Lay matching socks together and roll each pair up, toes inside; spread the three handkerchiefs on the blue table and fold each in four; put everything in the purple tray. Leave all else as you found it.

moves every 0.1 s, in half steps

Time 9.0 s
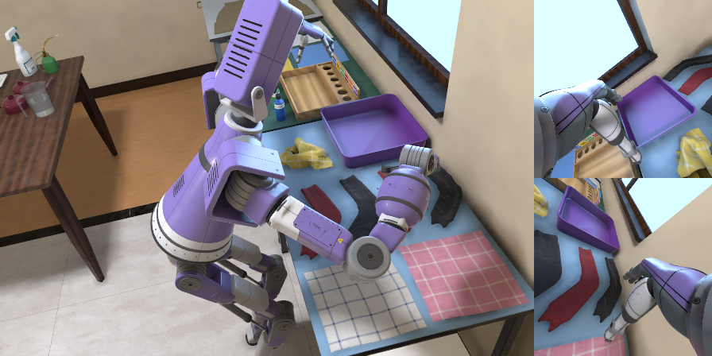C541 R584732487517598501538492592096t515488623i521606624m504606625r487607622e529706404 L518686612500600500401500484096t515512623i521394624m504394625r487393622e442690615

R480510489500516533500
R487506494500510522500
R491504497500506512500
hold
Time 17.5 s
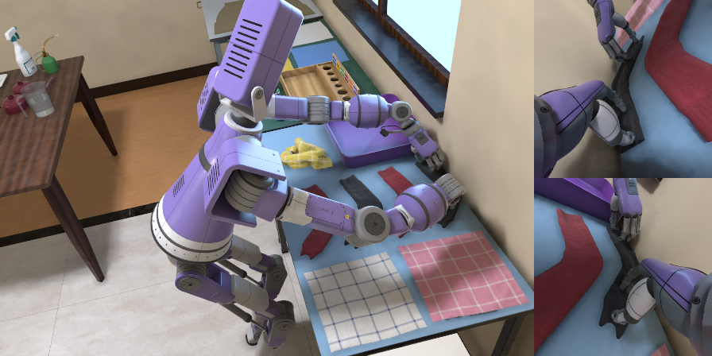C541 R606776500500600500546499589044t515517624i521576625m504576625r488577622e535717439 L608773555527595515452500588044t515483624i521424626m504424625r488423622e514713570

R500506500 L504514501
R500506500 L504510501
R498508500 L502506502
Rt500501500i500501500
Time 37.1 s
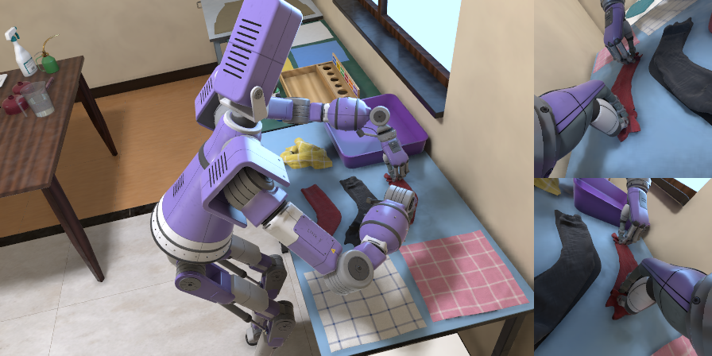C541 R571776495500600500545500589000t516546621i520559625m504556624r488554622e521726411 L577776546504600500461502592000t516454620i519442625m504446623r488447622e498721584

Rm501493498 Lm500505498r500501500
hold
Rt502520490i500481493m501493497
Rr500499500 Lt502481491i500520492r500501500
R500506498 L498506500
R496500499i498481492m500493497 L496498499
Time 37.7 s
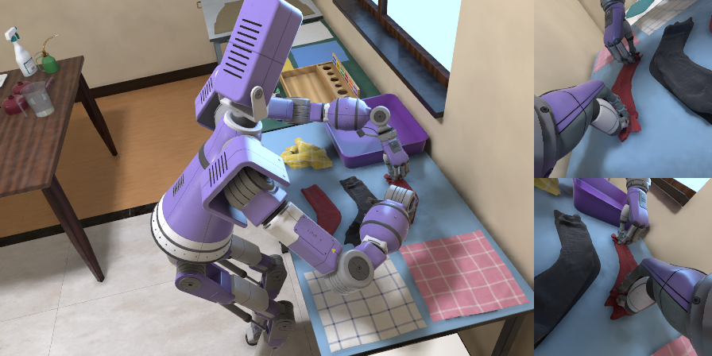C541 R572776495500600501545499589000t517545621i522558626m504555624r488552622e521726411 L577776546504600500461502592000t518454621i523442626m504447623r488449622e498721584

R491490497t501521490r500499500 L490490500t501480490i497520492m501505498r500501500
R485470497m500493497 L484472499
R479452496 L479454496
R473444495t503521489i501480492 L475444494
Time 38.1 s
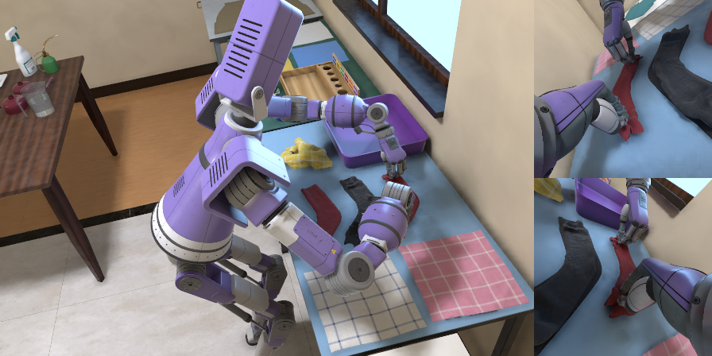C541 R569770495500600500545500589000t516545621i519559626m504555624r488551622e520725409 L574771546504600500461501592000t516450620i520444625m505447623r488449622e495720587

R471444495 L471442495i500518492
R471446495 L468446493
R468446493t502522489m501493497r500499500 L468448493r500501500
R466446494 L468446493m500507497
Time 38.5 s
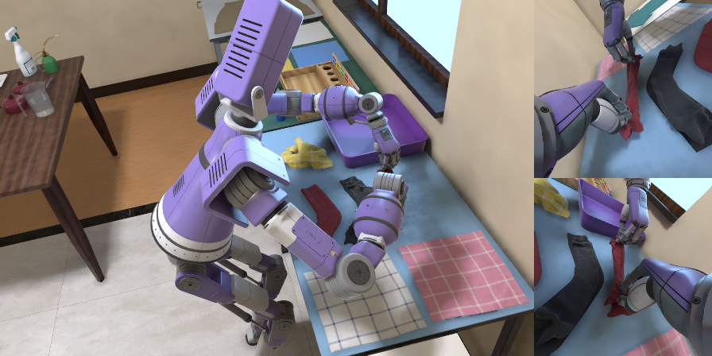C541 R562759493500600500546500589000t517545621i522558626m504553624r488551622e520721405 L568759544504600500461501592000t517449619i527449624m505447624r488450622e491717593

R466446494 L466446494i493513494
R466448494i498479492 L466448492
R466454494498500502500 L466454492
R475464494i497479491m500493496 L475464494i498517492
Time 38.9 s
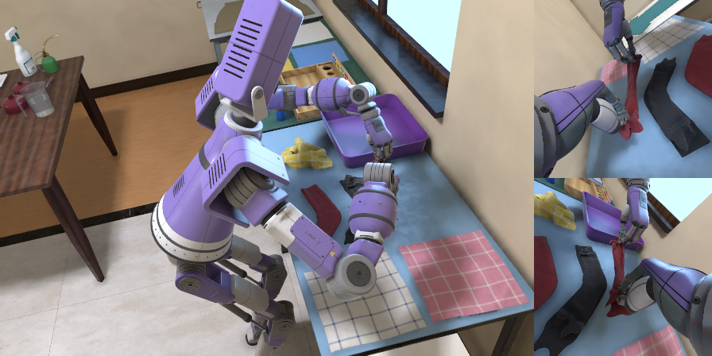C541 R555748492500600500546500589000t518546622i524558626m504553624r488550622e521718402 L561748543504600500461501592000t515448619i520445625m504447624r488450622e488714597

R483478497t501522488r500499500 L483478497
R492490499
Rm501493497 L498496500
hold
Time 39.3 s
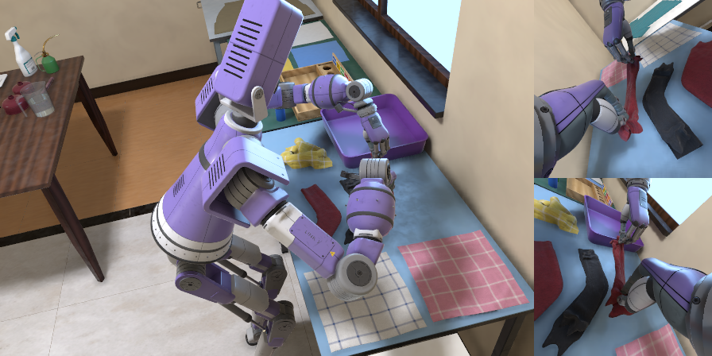C541 R553745491500600499546501589000t516546622i516559626m504553624r488550622e521717401 L559745542504600500461501592000t514448619i519445626m504447624r488450622e487713599

hold
L500502500
hold
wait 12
R502500502 L500500502 B499500499
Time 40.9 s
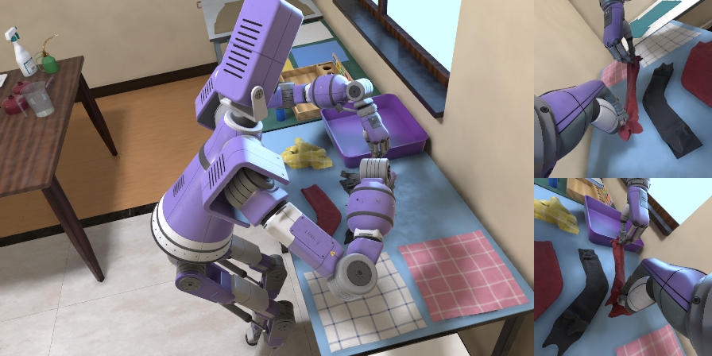C541 R553745491499600499546501589000t516546622i516559626m504553624r488550622e521717402 L559745542504600500461501592000t514448619i519445626m504447624r488450622e487713598

R505500505 L503500506500498500500 B498499499
R506500511 L504500511 B496497498
R509500515 L507500515500498500500 B495496496
R511500516500498500500 L507500519500498500500 B493496495
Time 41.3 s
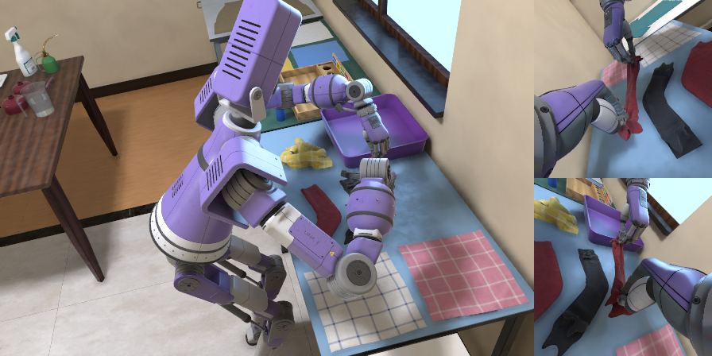C541 R553746492499600499546501589000t516546622i516559626m504553624r488550622e521718402 L559746542504600500461501592000t513448619i519445625m504448624r488450622e486713597

R514498522 L510498523 B492495494
R515498528502496500500 L511498527500498500500 B491494494
R500500500500500500500 L500500500500500500500t505485492 B500500500
Lr500499500
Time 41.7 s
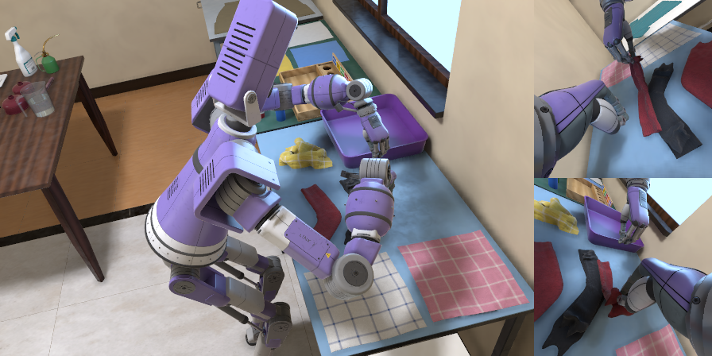C541 R553745491499600500546501589000t516546622i516559626m504553624r488550622e519718402 L558745542504600500461501592000t513449619i519445625m504448624r488450622e485712595

hold
hold
Lm500506498
Lt505486492i501517493m500505498
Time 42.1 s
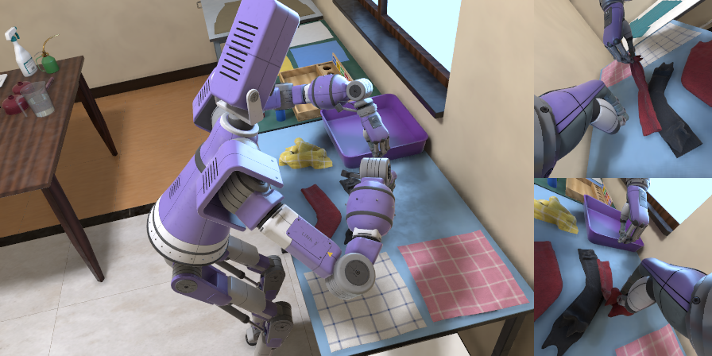C541 R553745491499600499546501589000t516546622i516559626m504553624r488550622e520718403 L559745543504600500461501592000t513449619i519445625m504448624r488450622e485712596

Lt504486491i502517493
Lt504487491
Li498514494
Lt502492494i496504498
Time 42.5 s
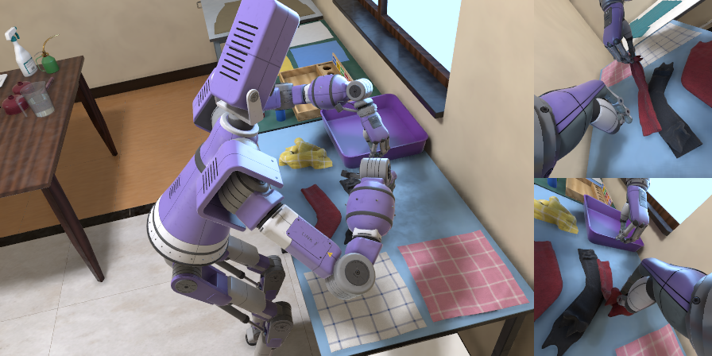C541 R553745492499600499546501589000t516546622i516559626m504553624r488550622e520718403 L559746543504600500461501592000t515443615i524456622m504449623r488450622e485712596

Lt501494496
Li499504497
Lt502495497
Lt501495497m501504498
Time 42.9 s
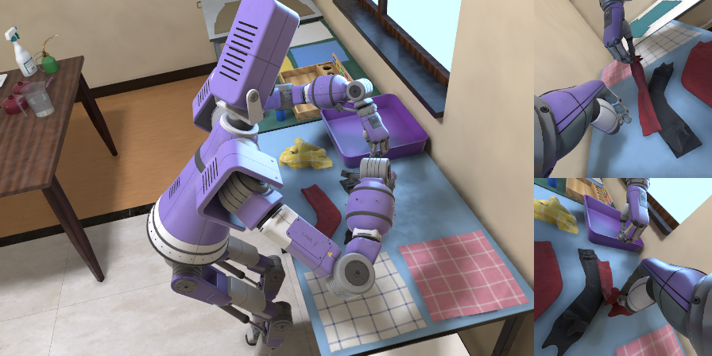C541 R553745492499600499546501589000t516546622i516559626m504553624r488550622e520718403 L559746543504600500461501592000t515443615i523455622m503449623r488450622e485712596

Li499502498
Lt500497497i499502499
Rt502518492i503481493m500494498 L500502498t500498497i499500500m501503498r500499500
Rt501514494i504484494m500495498 L499506496500502500500t499508503i500496502m500499500r500496500
Rt500512496i503485495m500496499 L501516492500504500500t497520508i501486505m500493502r500493500
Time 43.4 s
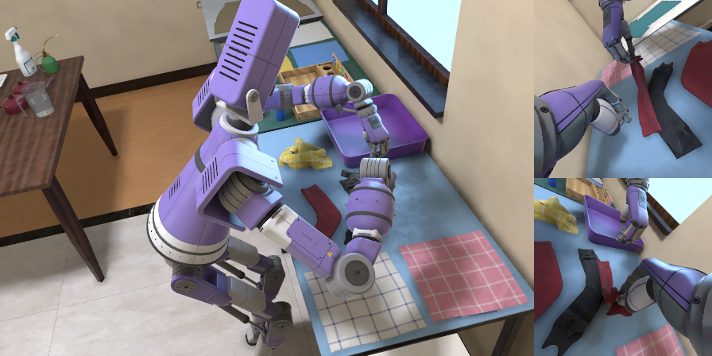C541 R553745492499600499546501589000t518546622i520559627m504552624r488550622e520718403 L559746542504600500462501593000t515444614i523454622m504449623r488447622e485712596

R500502500t499510496i502486495 L500524488500508500500t497522508i502483506r500493500
Rt498509497m500498499 L499528484500510500500t497526507i501482505m500491501r500492500
R500502500t498508497r500499500 L501530482500510500500t497522506i502487503m500493501r500496500
R500502500i499487496 L501534484500510500500t499514502i499493500m500492500r500494500
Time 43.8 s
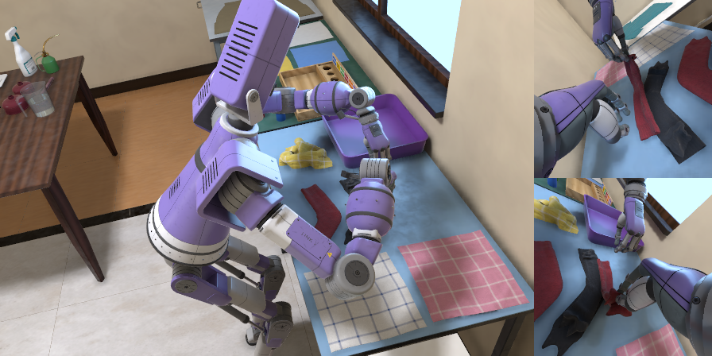C541 R553746492499600499546501589000t518545623i522558626m504552625r488549622e520718403 L559752539504600500468501595015t512468621i525435627m504441624r488439622e487715594

Rt498507497i498488496 L500534486500510500500t500506502i499497500m500495501
R500502500 L500534486500510500500t501508502i498495499m500492501r500493500
R500502500 L500532488500510500500t501503501i498497499m500495500
R500504500 L500534488500510500500t502505501i498495499m500493500r500493500
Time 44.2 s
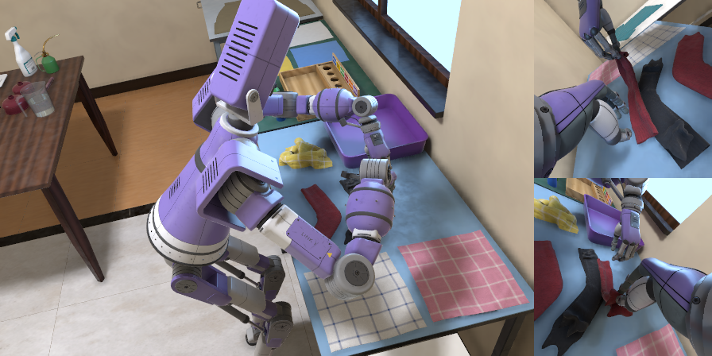C541 R553746492499600499546501589000t517545623i521558627m504552624r488549622e520718403 L559758536504600499474501597028t513475623i523431626m504433625r488433622e488718591

R500504500 L498534488500510500500
Rt499507497 L498534490t501506501i499495500m500494501r500494500
R500502500i499489496 L498534490500504500500m500496500r500495500
R500504500 L497534492m500497500
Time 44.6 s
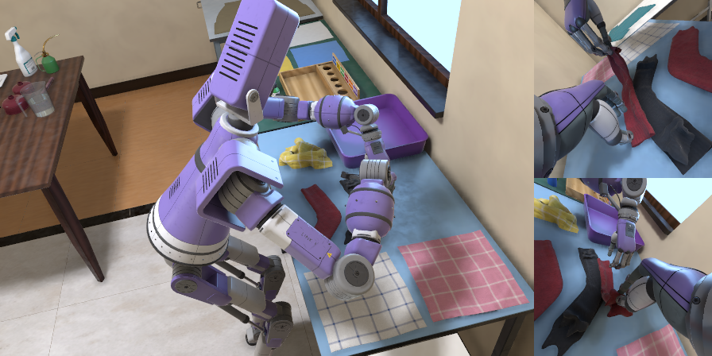C541 R553747492499600499546501589000t517544623i521558626m504552624r488549622e520718403 L559766534503600499479502598040t514481624i522426626m504426625r488426622e488721588

Rt499507498 L497534492t501501501
R500504500 L497534492t501500500
R500504500 L499534494
L499528496
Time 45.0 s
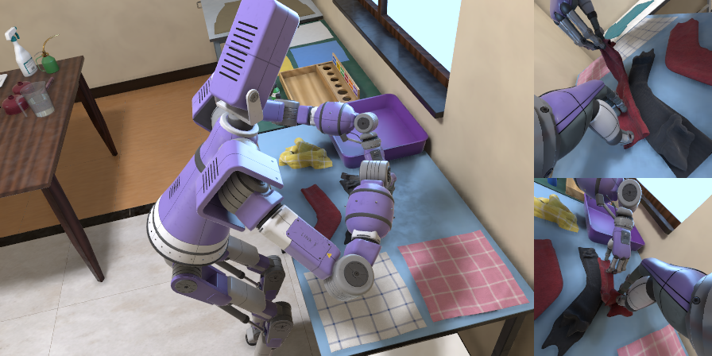C541 R553748492499600499546501589000t517545623i521558627m504552624r488549622e519719403 L558773533503600499480501598040t515481624i522425626m504426625r488425622e488724586

R500502500 L500520498
L500510498
L500504500
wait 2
L502500500i499500499
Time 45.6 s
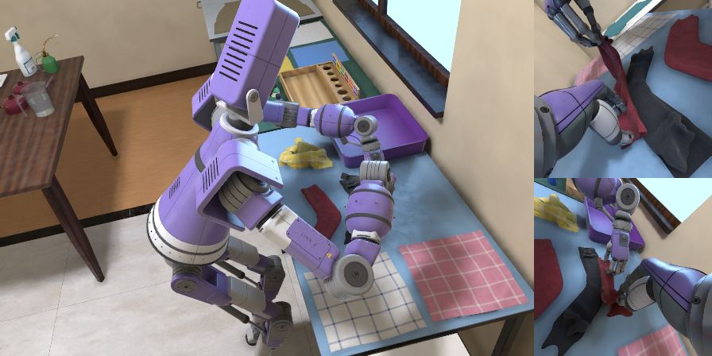C541 R553748492499600499546501589000t517545623i521558627m504552624r488549622e519719403 L558775532503600499480501598041t515481624i522425626m504426625r488425622e487725586

L506502499
L508506501
L506508501
L504510499
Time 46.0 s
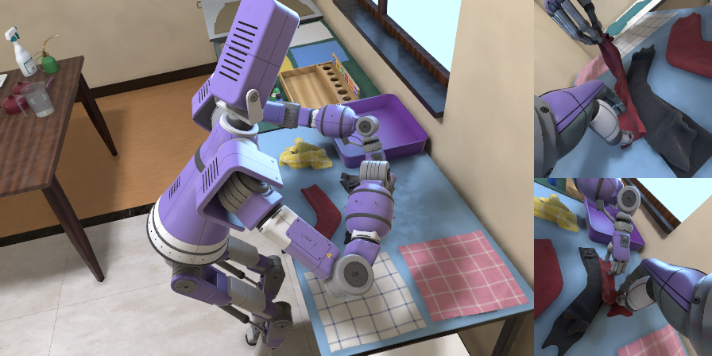C541 R553748492499600499546501589000t517545623i521558627m504552624r488549622e519719403 L559776532503600499479502598040t515481624i521426625m504426625r488425622e488725585

Li500500501
L500508500i500499501
hold
L498506502500500500500t500497500i500501500m500502500r500503500
L500506500t500496500i500502500m500501500r500507500
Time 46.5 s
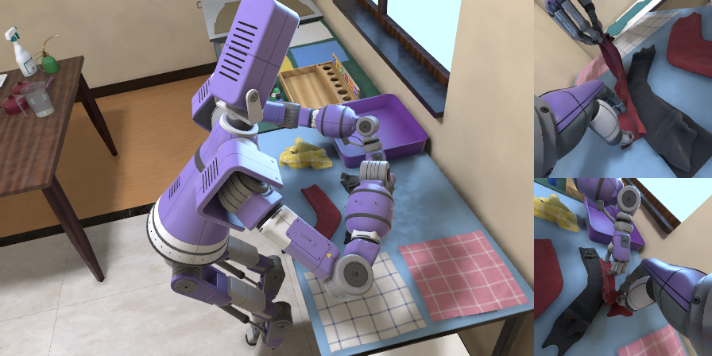C541 R553748492499600499546501589000t517545623i521558627m504552624r488549622e519719403 L559776532504600499480502598039t515481624i521427625m504426625r488426622e488725585

L500506498t500492499i500505499m500502499
L499506496t501489498i500507499m500503499r500505500
L499506496t501490498i500506499m500504499r500503500
Lt501493499i500505500m500503500
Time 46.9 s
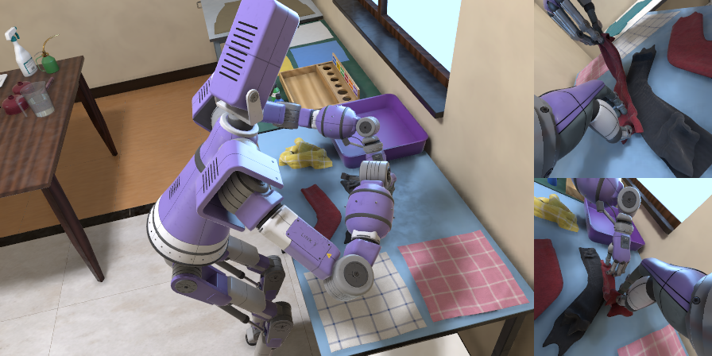C541 R553748492499600499546501589000t517545623i521558627m504552624r488549622e519719403 L560776531504600499479502598025t516471623i521432624m504429624r488432622e489725584

L500506498t500495499i500504499m500503500r500503500
L500506498i500504500m500503500
L500506498t500497500i500504500m500503500r500503500
L500506498t500497500i500503500
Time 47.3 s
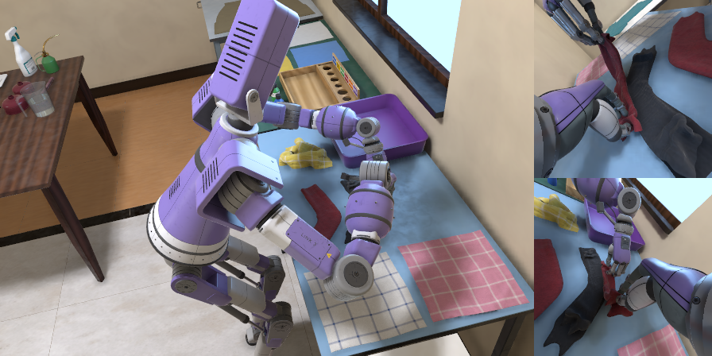C541 R553748492499600499546501589000t517545623i521558627m504552624r488549622e519719403 L560776531504600499479502598016t516466622i521437624m504433624r488435622e489725584

L500506498t500497500i500503500m500502500r500503500
L499506496t500497500i500503500m500503500r500503500
L499506496t500497500i500503500r500503500
Li500503500m500503500r500503500
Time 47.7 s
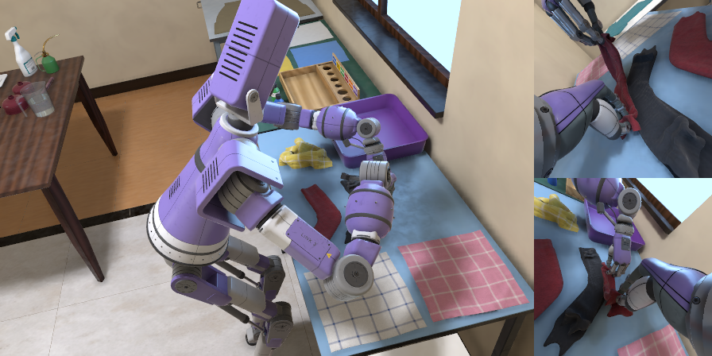C541 R553748492499600499546501589000t517545623i521558627m504552624r488549622e519719403 L560776530504600499479502598010t516463622i521440624m504436624r488439622e489725583

L500508498t500497499i500503500m500503500r500503500
L500506498t500497499
L500506498t500497499i500503500m500502500r500502500
Lt500497500m500502500r500502500
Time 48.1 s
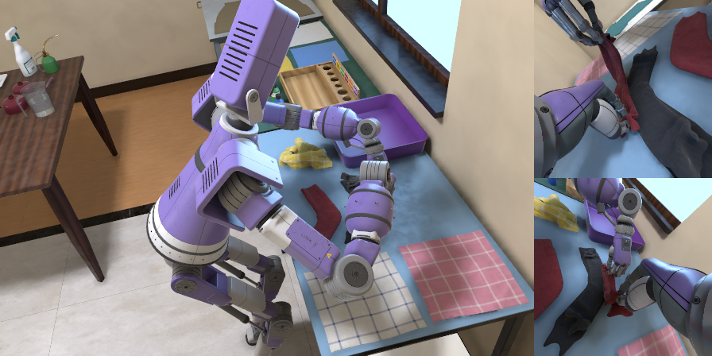C541 R553748492499600499546501589000t517545623i521558627m504552624r488549622e519719403 L560776529504600499479502598005t516461622i521443624m504439624r488442622e490725583

L500508500
Lt500497500i500502500m500502500r500502500
L498506502t500496499i500503499m500502500r500502500
Lm500502500r500502500
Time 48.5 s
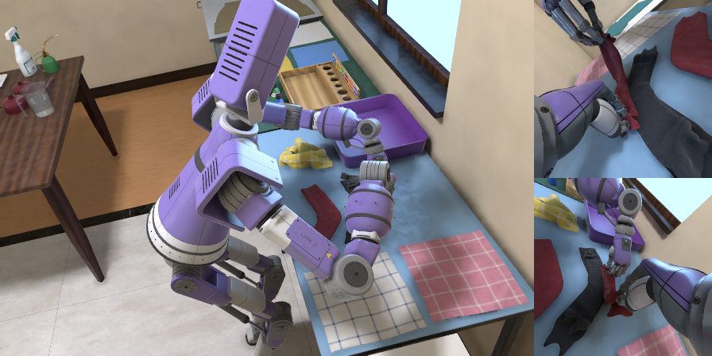C541 R553748492499600499546501589000t517545623i521558627m504552624r488549622e519719403 L560776529504600499479502598002t516460622i521444624m504441624r488444622e490726583

Li500503499m500502500r500502500
Lt500496499
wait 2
L500500500500500500500i499504499r500501500
Lt500495498m500502499
L498500502
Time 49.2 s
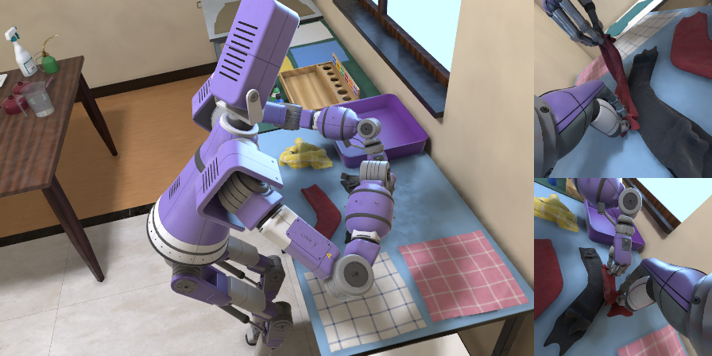C541 R553748492499600499546501589000t517545623i521558627m504552624r488549622e519719403 L560776529504600499479502598001t515459622i521444624m504443624r488446622e490725583

L499494504i500504499
L499486504t501495499m500501500
L501478504
L503476504
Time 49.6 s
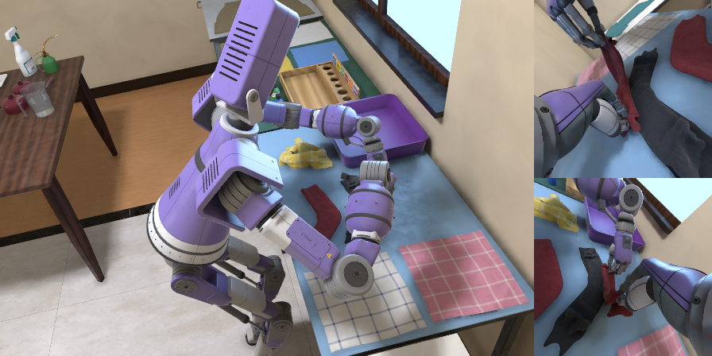C541 R553748492499600499546501589000t517545623i521558627m504552624r488549622e519719403 L560773530504600499479502598000t515459623i521444625m504444624r488446622e490725584

L503476504502500500500i500505499m500501500r500501500
L501480504t501495498
L501484504t501494498i500506498m500502499
L500490502r500501500
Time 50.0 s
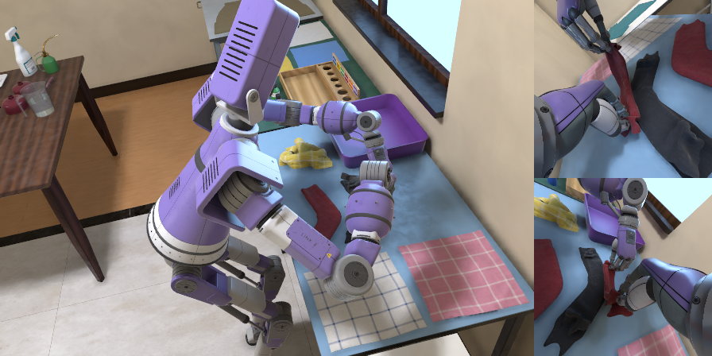C541 R553748492499600499546501589000t517545623i521558627m504552624r488549622e519719403 L560769531504600500479501598000t516459623i521444625m504444624r488447622e490723585

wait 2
L500500500m500501500
hold
L500498500
L501494504
L500488510500498500500
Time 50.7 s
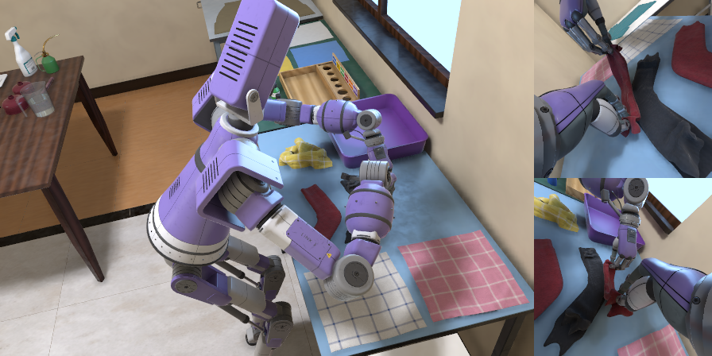C541 R553748492499600499546501589000t517545623i521558627m504552624r488549622e519719403 L560768531504600500479501598000t516459623i521444625m504445624r488448622e490723585

L499476518498494500500
L498466525498492500500
L497458531500490500500
L497456529500490502500
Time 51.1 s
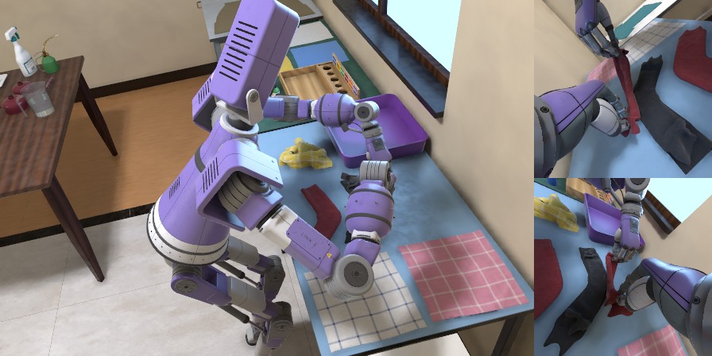C541 R553748492499600499546501589000t517545623i521558627m504552624r488549622e519719403 L560762536504600499474502597000t516459623i521444625m504445624r488448622e488720589

L499454527500490502500
L500454522500488500500
L500454520500486500500
L499456518500486500500
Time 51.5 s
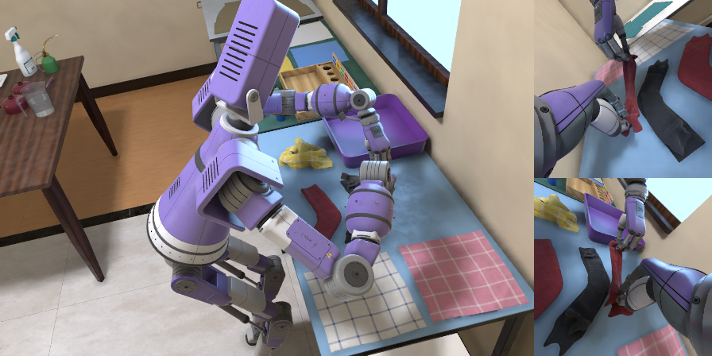C541 R553748492499600499546501589000t517545623i521558627m504552624r488549622e519719403 L560753540504600499467502595000t516459623i521444625m504445624r488448622e486716593

L498464513500490500500
L499478508500494500500
L501490504
hold
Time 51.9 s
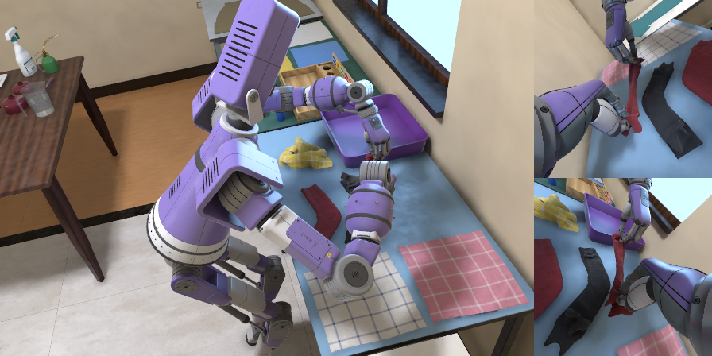C541 R553748492499600499546501589000t517545623i521558627m504552624r488549622e519719403 L560747542504600500461502592000t515459623i521444625m504445624r488448622e486714595

L500500500
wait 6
R503500504 L501500504 B499499499
R505500507 L504500509500498500500 B497498498
R508500513500498500500 L506500513 B495497497
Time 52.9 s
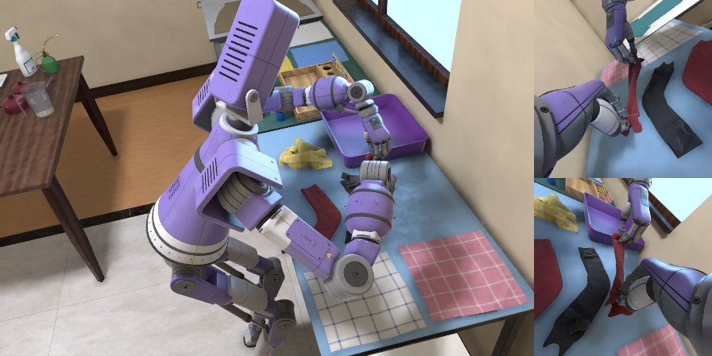C541 R554748492499600499546501589000t517545623i521558627m504552624r488549622e519719403 L560747543504600500461502592000t515459623i521444625m504445624r488448622e485714594

R509500517 L507500517500498500500 B494496496
R512500522500498500500 L508500521500498500500 B493494495
R515500526500498500500 L510500525 B492493494
R517500527500496500500 L511500528500496500500 B490492493
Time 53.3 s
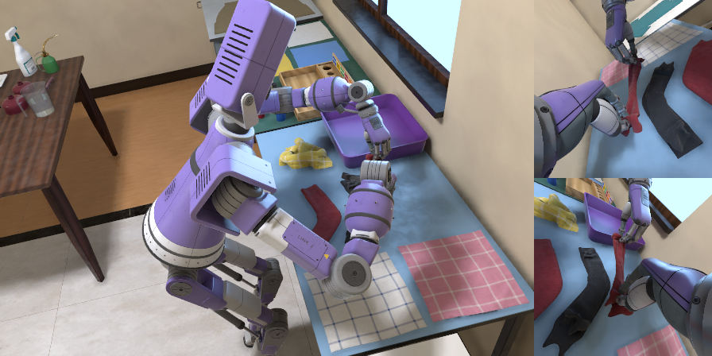C541 R554748492499600499546501589000t517545623i521558627m504552624r488549622e518719404 L560747543503600499461502592000t515459623i521444625m504445624r488448622e484713592

R518500531 L512498532 B489492492
R518500535500496500500 L513498536500496500500 B488491492
R521500537 L515500540500496500500 B487491491
R523500537500496498500 L515500538500496500500 B487490491
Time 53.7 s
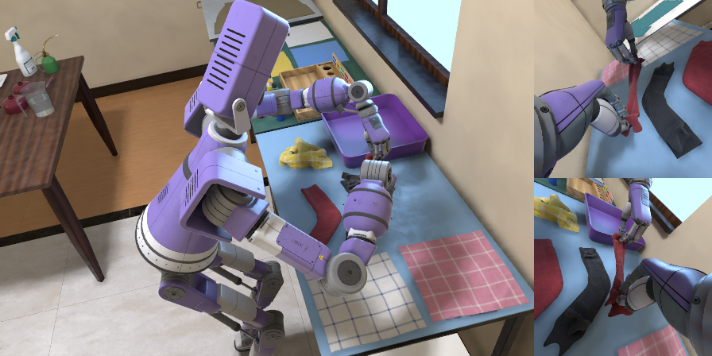C541 R554748492499600499546502589000t517545623i521558627m504552624r488549622e516719405 L560747543503600499461502592000t515459623i521444625m504445624r488448622e483712587

R523500539502496498500 L515500540500496500500 B486490490
R523498541502496500500 L516500542502496500500 B486489490
R523498539500496500500 L516500542502496500500 B486490490
R521500539 L515498538500496500500 B487490491
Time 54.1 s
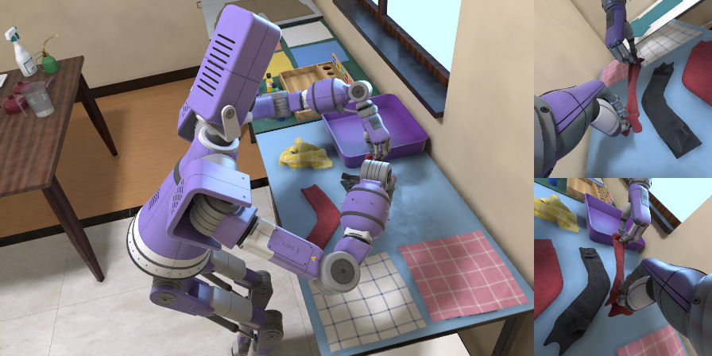C541 R553748491499600499546501589000t517545623i521558627m504552624r488549622e512719406 L559747543503600500461501592000t515459623i521444625m504445624r488448622e481711581

R521502537500496498500 L515500538500496500500 B488491491
R518500535 L514500534500496498500 B488491492
R518500531500496500500 L514500532 B489492492
R518498531 L512500530500496500500 B489492493
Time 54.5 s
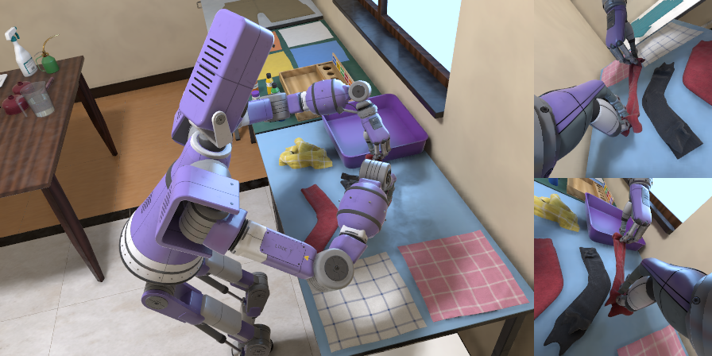C541 R553748492499600499545502589000t517545623i521558627m504552624r488549622e509717408 L559747542504600499461502592000t515459623i521444625m504445624r488448622e480710576

R517500525502498500500 L511500527 B491493494
R514502522 L510502523e505488503 B492494495
R509500519500498500500 L507500519502498500500e503490504 B494495495
R507498515 L505500515 B495496496
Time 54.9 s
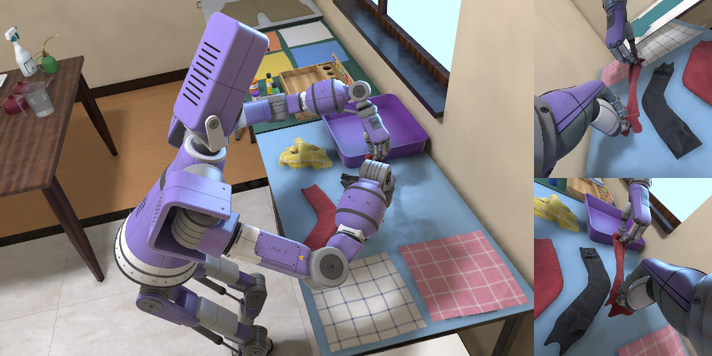C541 R553748491499600499546501589000t517545623i521558627m504552624r488549622e506716408 L559747542504600500461502592000t515459623i521444625m504445624r488448622e479708572

R506498509 L504500509
B499499499
R502502502
hold
